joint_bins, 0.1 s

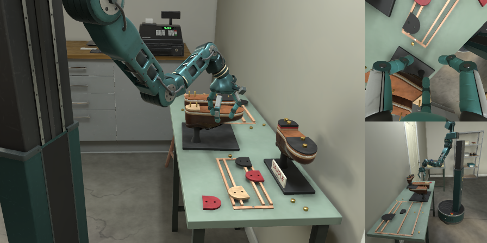R joints -71 35 79 -27 -84 -140, 298 482 194, 0 0 -100, -89 -45 1, 61, tips 0 -39 152, 34 19 153, -34 19 152. Torso joints 778. Base. Camera 496 -696 657, -26 89 -39, 95 29 3

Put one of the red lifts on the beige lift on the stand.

137 125 124 132 138 123 107 128 128 128 128 128 128 128 128 128 128 128 128 128
